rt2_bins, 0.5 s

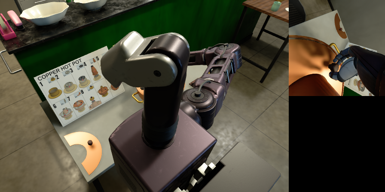R 456 -328 945, 41 -18 -89, 6 98 -18, 26, tips 13 21 104, 20 60 106, 6 59 105, -9 36 47, -19 35 43. Base. Camera -93 152 1694, 51 -42 -75, -63 -77 0

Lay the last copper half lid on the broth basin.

0 128 128 128 128 128 128 150 128 127 129 128 128 128 128 128 128 128 126 133 129 126 133 128 128 128
